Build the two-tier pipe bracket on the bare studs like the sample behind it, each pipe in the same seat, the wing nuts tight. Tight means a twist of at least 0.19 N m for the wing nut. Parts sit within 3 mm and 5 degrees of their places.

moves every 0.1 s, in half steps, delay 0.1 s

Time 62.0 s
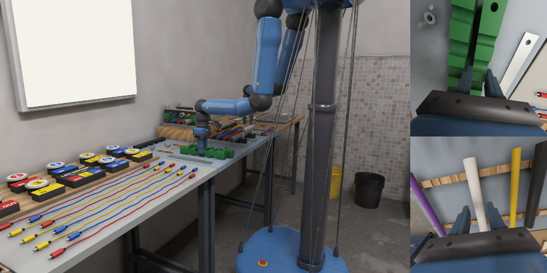C514 R574605754500600500415500552040e607536682 L496612613500600500453500412030e559541565

L502454501
L505430507
L512414520
L528426546500502500500
L544448575
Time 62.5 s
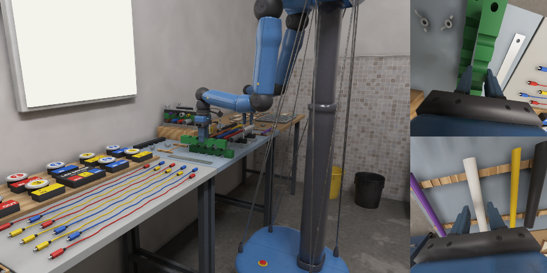C514 R574605754500600500415500552040e607536682 L499595618500600500453500412030e559541566

L551458588500502500500
L552458590
L552460590501504498500
L552460590
L553458589
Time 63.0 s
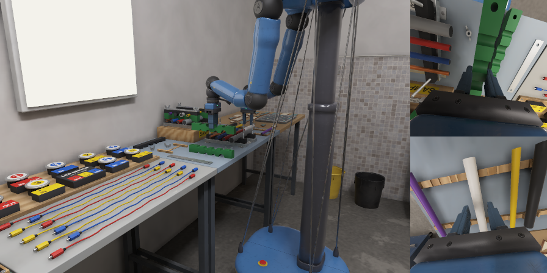C514 R574605755500600500415500552040e607536682 L513584643500600499450499413030e554540576

L553458589502502501500
L552462590500504500500
L550466589501504498500
L547480583
L543500572
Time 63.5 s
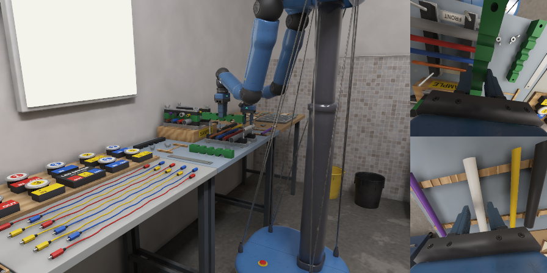C514 R574605755500600500415500552040e607536682 L527575667500600500449500414030e552535594

L527518543500502500500
L509528514
L500520500
hold
hold
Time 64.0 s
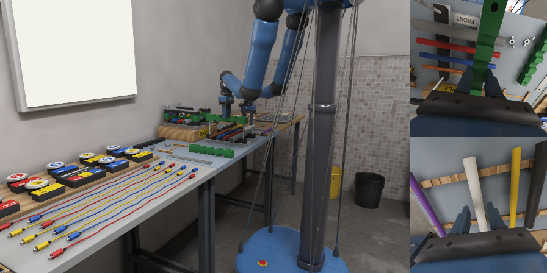C514 R574605754500600500415500552040e607536682 L531580673500600500448500415030e552534597

hold
L500506500
L500512500
L498520499
L499528497
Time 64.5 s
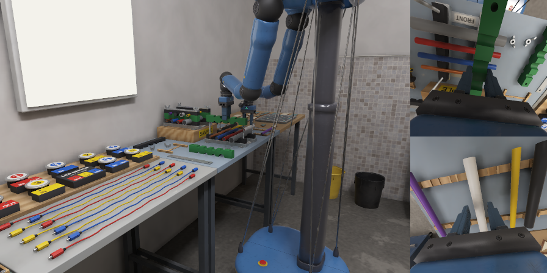C514 R574605755500600500415500552040e607536682 L530582673500600499448500415030e552534597

L501544498
L500558500
L500562500
L500554500
L500538500
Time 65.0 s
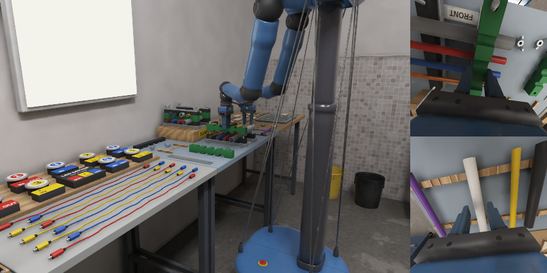C514 R574605755500600500415500552040e607536682 L530597673500600499448499415030e553534596

L500524500502500501512
L501510498
hold
hold
hold
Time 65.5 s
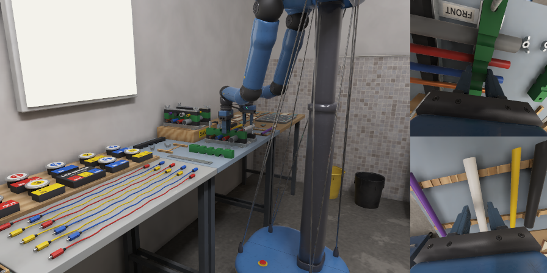C514 R574605754500600500415500552040e607536682 L530601673500600500448500415042e553534596

hold
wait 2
L500480500
L499458497500500500493
L493440487
L486434470
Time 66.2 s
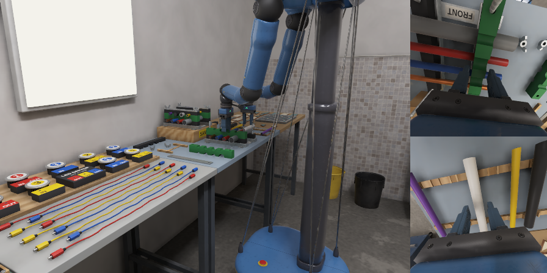C514 R574605755500600500415500552040e607536682 L530595672500600500448500415042e553535595

L476456442
L464486418
L458508408
L460520409
L460526412
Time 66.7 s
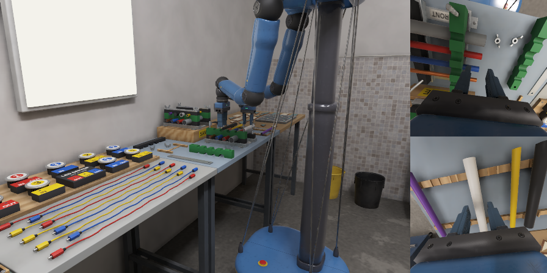C514 R574605754500600500415500552040e607536682 L522588653500600501448500415035e555539579

L460528413
L460530412
L462530413
L462532417
L466534423
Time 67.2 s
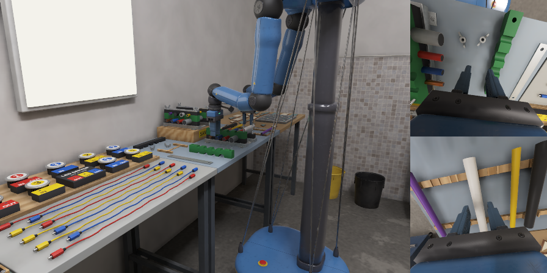C514 R574605755500600500415500552040e607536682 L511596629500600501448500415035e561541565

L479536450
L491536479
L497522496
hold
hold
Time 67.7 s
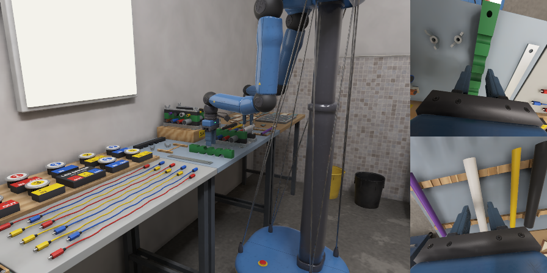C514 R574605755500600500415500552040e607536682 L507604620500600500448500415035e562541563

hold
L500516500
L500532500
L500536500
L500532500
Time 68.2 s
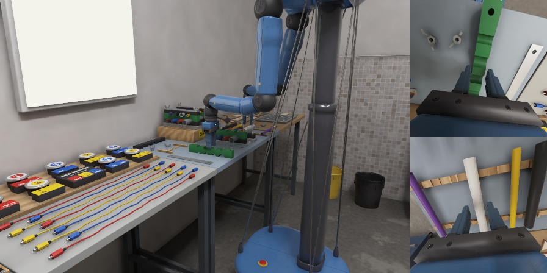C514 R574605754500600500415500552040e607536682 L507609620500600500448500415035e562541563

L500520500
hold
L501500498
L501500498500500500465
hold
